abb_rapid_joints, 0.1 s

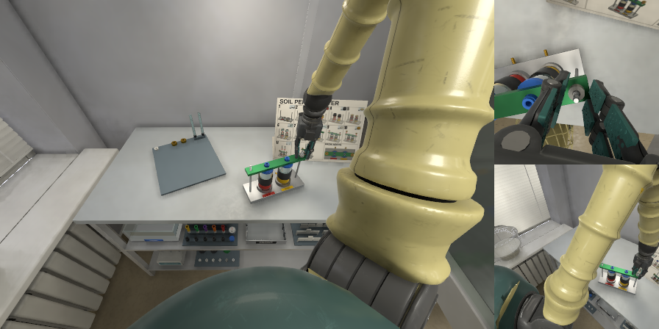R joints 160 24 -40 126 -10 -25 10, 435 -596 179, 0 1 -100, -74 -67 -1, 30. Torso joints 706. Head -39 45. Camera 113 -52 706, 55 -44 -71, -63 -78 0
MoveAbsJ [160.5,24.0,-40.5,125.6,-9.6,-24.7,10.5], vmax, fine, tool0;
g_MoveTo 30.1;
Set_torso [705.5];
Set_head [-38.8,45.4];

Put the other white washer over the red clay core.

MoveAbsJ [162.2,22.6,-40.7,125.5,-9.3,-26.8,10.4], vmax, fine, tool0;
Set_head [-38.7,45.3];
